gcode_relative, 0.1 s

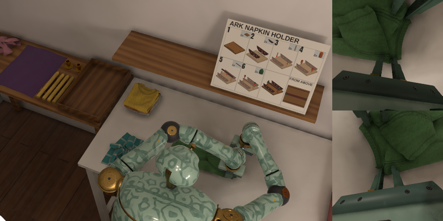R 590 -179 16, -3 17 -99, 1 99 17, 23. L 472 -173 16, 15 4 -99, 1 -100 -4, 23. Base. Camera -489 -245 1648, 58 23 -78, 38 -92 1

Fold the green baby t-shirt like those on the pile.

T1 G91 G1 X-0.3 Y0.9 Z-0.4 A0.0 B0.1 C-0.1 S15.8
T2 G91 G1 X0.0 Y1.1 Z0.0 A0.0 B0.0 C0.0 S16.4
